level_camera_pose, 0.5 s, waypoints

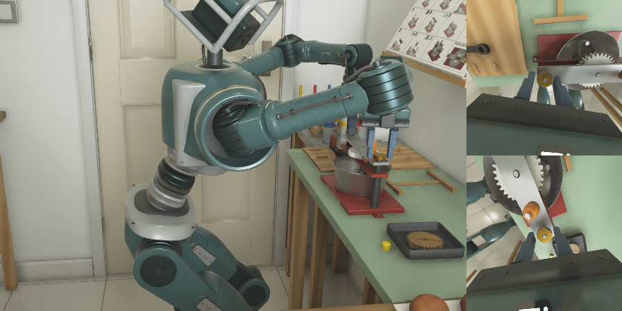R 367 422 1245, 0 100 1, 100 0 -5, 37. L 340 422 1453, 0 100 0, -14 0 -99, 37. Base. Camera 579, 0 33 94, 100 -1 0
R592606561500600501600500495037 L585606613500600500486500401037 B500500500

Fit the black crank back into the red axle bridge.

R591600556499600501595500530037 L586600623500600500507500400041
